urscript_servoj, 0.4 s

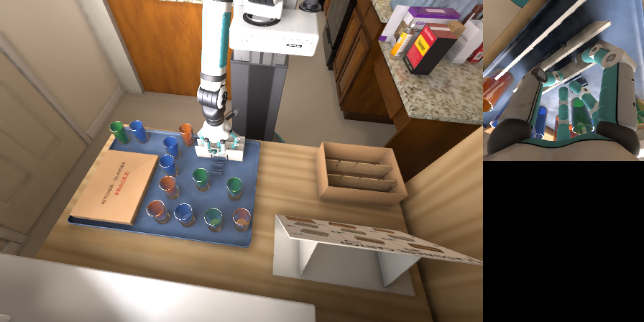R joints 13 44 118 0 19 -14, 486 -102 879, -1 0 -100, 100 2 -1, 18, tips 0 -15 147, 55 -18 147, 11 15 146, -11 15 146, -54 -18 147. Torso joints 806. Base. Camera 986 47 1552, -56 -6 -83, -14 99 2
servoj([0.2346, 0.7604, 2.0549, -0.0077, 0.3309, -0.2469])
rq_move(225)
set_thumb([0.000, -0.015, 0.147])
set_index([0.055, -0.018, 0.147])
set_middle([0.011, 0.015, 0.146])
set_ring([-0.011, 0.015, 0.146])
set_little([-0.054, -0.018, 0.147])
set_torso([0.806])
set_base([0.000, 0.000, 0.0000])

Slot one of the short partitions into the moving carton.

servoj([0.2338, 0.7883, 2.0468, -0.0069, 0.3083, -0.2466])
set_thumb([0.000, -0.015, 0.146])
set_index([0.054, -0.017, 0.147])
set_middle([0.011, 0.016, 0.146])
set_little([-0.055, -0.018, 0.147])
set_base([0.000, 0.000, 0.0001])
